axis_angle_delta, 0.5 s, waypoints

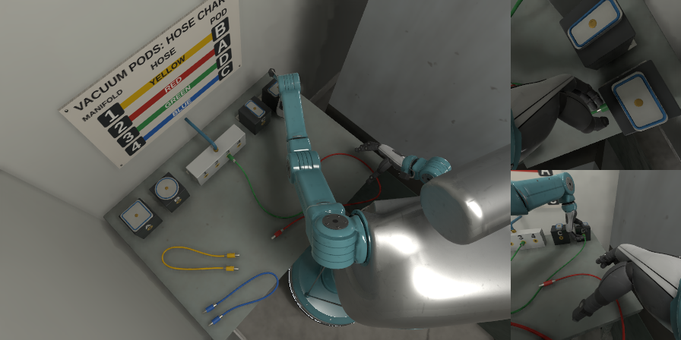R 323 14 131, -6 63 -77, 100 8 -1, 96, tips 15 -12 123, 21 106 124, 4 106 125. L 623 217 68, 56 -46 -69, 57 -39 72, 26, tips 16 -26 124, 24 -67 125, 6 -67 125. Base. Camera -52 426 1181, 35 -4 -94, -10 -100 1

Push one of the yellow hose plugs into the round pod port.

left position: -2.4 -2.2 2.8; rotation: 0.66 -0.75 -0.01 21.9; gripper: 2.6; thumb: 0.0 0.0 0.0; index: 0.0 0.0 0.0; middle: 0.0 0.0 0.0
base: 0.0 0.0 0.0
